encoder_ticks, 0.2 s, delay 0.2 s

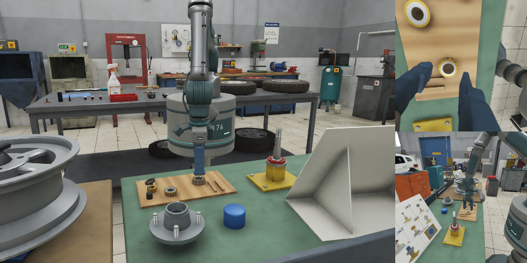R joints 35 46 116 -1 27 -93, 385 -256 70, -14 8 -99, -84 52 16, 54. Torso joints 262. Base. Camera 1096 -707 418, -82 51 -27, 53 85 0
2451,2573,3366,2031,2354,994,54,262,0,0,2048

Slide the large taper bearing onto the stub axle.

2452,2631,3348,2029,2314,996,54,262,0,0,2048
